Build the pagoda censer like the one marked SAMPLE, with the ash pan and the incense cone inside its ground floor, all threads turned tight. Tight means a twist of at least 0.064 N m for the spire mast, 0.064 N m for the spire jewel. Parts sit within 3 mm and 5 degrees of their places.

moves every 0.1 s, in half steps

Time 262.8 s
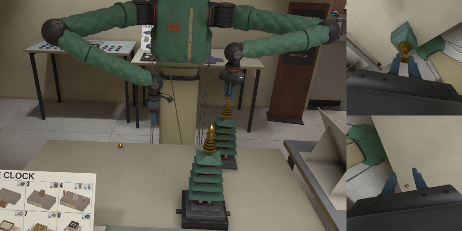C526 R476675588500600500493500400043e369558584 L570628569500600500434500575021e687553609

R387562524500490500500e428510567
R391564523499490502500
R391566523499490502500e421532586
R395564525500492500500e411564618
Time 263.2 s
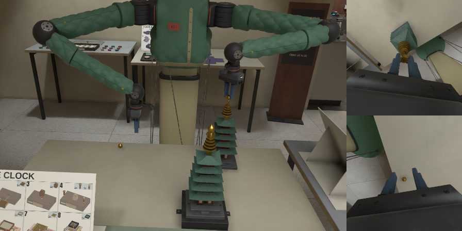C526 R453690593500600500501500400043e352562601 L569628569500600500434500575021e687553609

R397560525500492500500e415568630
R400558522498492499500e438540606
R416554519e459526579 L499498502
R439548512e476526555
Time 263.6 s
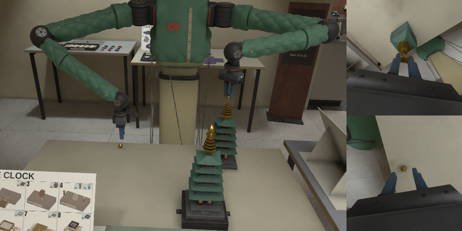C526 R433702597501600500505500400043e337572626 L569628569500600500434500575021e687553610

R466540508e492522525
R489532503
R499518502
hold
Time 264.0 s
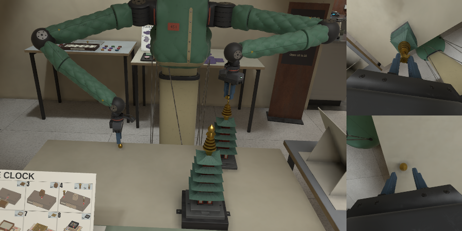C526 R430709598500600500505500400043e336576630 L569628569500600500434500575021e687553609

hold
R501496503
hold
hold
hold
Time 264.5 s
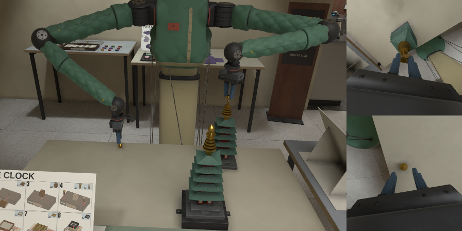C526 R430709598500600500505500400043e335576630 L569628569500600500434500575021e687553609

hold
hold
R504498501 L503498503
hold
hold
